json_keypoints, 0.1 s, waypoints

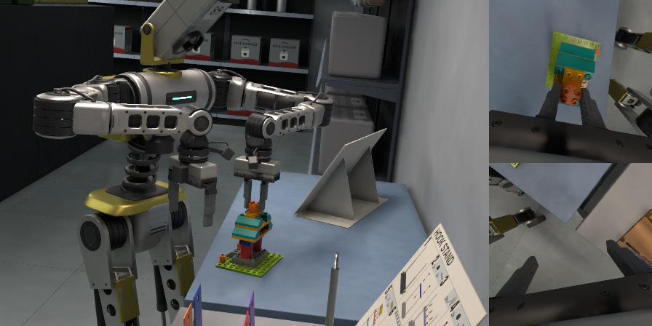R 350 -222 212, 0 0 -100, 98 -17 0, 110. L 315 78 162, 0 0 -100, -97 -23 0, 30. Base. Camera 1258 -1304 675, -56 79 -23, 80 59 7
{"right": {"points": [349.7, -222.6, 332.3, 285.5, -210.8, 212.5, 413.6, -233.4, 212.2]}, "left": {"points": [314.1, 77.5, 281.9, 290.2, 72.1, 161.7, 338.9, 83.6, 162.0]}, "base": [0.0, 0.0, 0.000]}

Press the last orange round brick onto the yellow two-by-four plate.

{"right": {"points": [349.7, -222.4, 332.1, 285.5, -210.6, 212.2, 413.5, -233.2, 212.0]}, "left": {"points": [313.8, 78.4, 268.9, 303.4, 76.0, 148.9, 323.3, 80.7, 148.8]}, "base": [0.2, 0.0, 0.000]}
